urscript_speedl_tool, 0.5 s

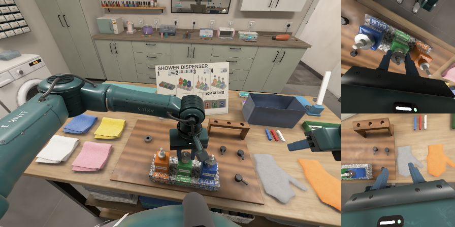R 381 338 240, 1 90 43, 100 -2 2, 55. L 53 436 269, 0 100 0, -100 0 -6, 36. Base. Camera 580, 0 66 75, 100 0 0

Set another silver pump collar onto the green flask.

speedl(in_tool([0.000, 0.000, 0.000, 0.00, 0.00, 0.00]), a=5) # right
rq_move(127) # right
speedl(in_tool([0.001, 0.000, 0.001, 0.00, 0.01, 1.99]), a=5) # left
rq_move(255) # left
set_base([0.000, 0.000, 0.000])
